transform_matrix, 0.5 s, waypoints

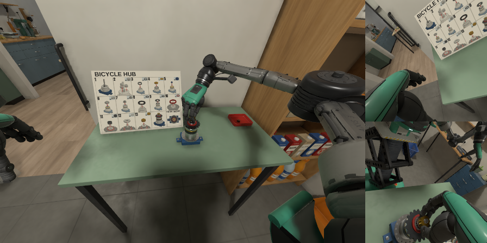R 508 -271 142, -1 -1 -100, -40 92 -1, 16, tips 8 31 123, 24 59 125, 6 65 126, -10 40 60, -21 41 54. L 450 212 195, 0 0 -100, -100 0 0, 96, tips 15 12 123, 21 -106 124, 4 -106 125, -13 -107 122, -28 -104 102. Base. Camera 143 -38 445, 71 -36 -61, -41 -91 6
right matrix: -0.917 -0.399 -0.006 0.508 -0.399 0.917 -0.008 -0.271 0.008 -0.005 -1.000 0.142; gripper: 0.016; thumb: 0.008 0.031 0.123; index: 0.024 0.059 0.125; middle: 0.006 0.065 0.126; ring: -0.010 0.040 0.060; little: -0.021 0.041 0.054
left matrix: 0.000 -1.000 -0.001 0.450 -1.000 0.000 0.005 0.212 -0.005 0.001 -1.000 0.195; gripper: 0.096; thumb: 0.015 0.012 0.123; index: 0.021 -0.106 0.124; middle: 0.004 -0.106 0.125; ring: -0.013 -0.107 0.122; little: -0.028 -0.104 0.102
base: 0.000 0.000 0.000

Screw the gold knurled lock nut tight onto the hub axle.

right matrix: -0.800 0.600 -0.006 0.509 0.600 0.800 -0.009 -0.270 0.000 -0.011 -1.000 0.141; gripper: 0.000; thumb: 0.022 0.059 0.112; index: 0.021 0.047 0.120; middle: 0.005 0.047 0.118; ring: -0.010 0.042 0.057; little: -0.021 0.042 0.051
left matrix: 0.000 -1.000 -0.001 0.451 -1.000 0.000 0.005 0.213 -0.005 0.001 -1.000 0.194
